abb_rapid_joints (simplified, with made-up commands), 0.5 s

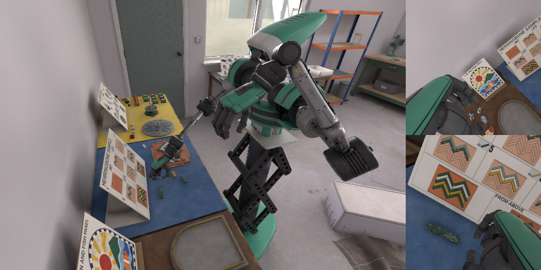R joints 37 24 -60 77 18 -49 62, 544 -56 33, 1 21 -98, 100 -5 0, 11, tips 18 29 107, 17 66 107, 6 44 74, -10 40 66, -21 39 59. L joints 69 74 -20 114 85 -105 26, 388 339 550, 0 0 -100, -99 11 0, 35, tips 15 -22 124, 21 -71 126, 4 -72 125, -12 -73 121, -28 -74 109. Torso joints 384. Base. Camera 633 751 837, -31 -78 -55, -94 35 3
T_ROB_R: MoveAbsJ [37.2,23.5,-60.3,76.7,17.8,-49.2,62.0], v10, fine, tool0;
T_ROB_R: g_MoveTo 11.0;
T_ROB_R: Set_thumb [17.6,28.7,106.5];
T_ROB_R: Set_index [17.4,65.5,107.5];
T_ROB_R: Set_middle [6.4,43.8,73.9];
T_ROB_R: Set_ring [-9.9,40.0,65.8];
T_ROB_R: Set_little [-21.4,38.8,59.4];
T_ROB_L: MoveAbsJ [68.8,73.5,-19.5,114.4,85.2,-105.2,26.4], v10, fine, tool0;
T_ROB_L: g_MoveTo 34.8;
T_ROB_L: Set_thumb [14.9,-21.8,124.4];
T_ROB_L: Set_index [21.3,-71.4,125.6];
T_ROB_L: Set_middle [4.2,-71.8,125.2];
T_ROB_L: Set_ring [-12.3,-72.5,121.4];
T_ROB_L: Set_little [-27.7,-74.4,109.3];
Set_torso [384.5];
Set_base [0.0,0.0,0.0];

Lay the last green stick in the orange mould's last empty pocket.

T_ROB_R: MoveAbsJ [39.3,11.6,-61.3,63.0,12.4,-46.7,64.1], v150, fine, tool0;
T_ROB_R: g_MoveTo 10.6;
T_ROB_R: Set_thumb [17.6,28.0,106.6];
T_ROB_R: Set_index [17.3,65.4,107.4];
T_ROB_R: Set_middle [6.4,43.9,74.1];
T_ROB_R: Set_ring [-9.9,40.0,65.5];
T_ROB_R: Set_little [-20.9,39.1,58.6];
T_ROB_L: MoveAbsJ [68.9,73.4,-19.6,114.5,85.1,-105.3,26.5], v10, fine, tool0;
T_ROB_L: g_MoveTo 35.4;
T_ROB_L: Set_thumb [15.0,-21.8,124.4];
T_ROB_L: Set_index [21.3,-70.8,125.6];
T_ROB_L: Set_middle [4.2,-71.2,125.5];
T_ROB_L: Set_ring [-12.3,-71.7,121.5];
T_ROB_L: Set_little [-27.7,-74.6,109.3];
Set_base [0.0,0.1,0.0];
